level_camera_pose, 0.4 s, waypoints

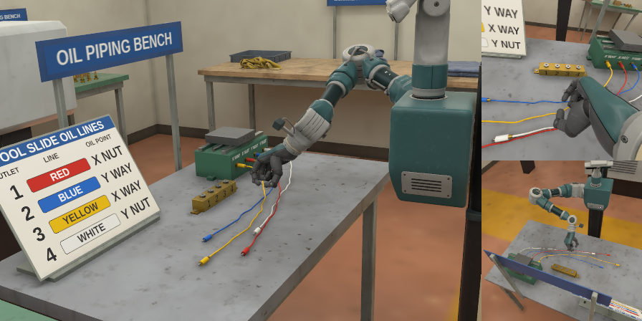R 34 548 1452, -31 89 -34, -64 7 77, 8, tips 17 30 106, 18 64 108, 7 43 74, -10 40 66, -21 39 59. Base. Camera 619, -1 31 95, 100 5 0
R508637613469589466436507577008t500500500i500500500m500500500r500500500l500500500 B500500500

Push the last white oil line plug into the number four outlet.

R508644581481588457408499538008
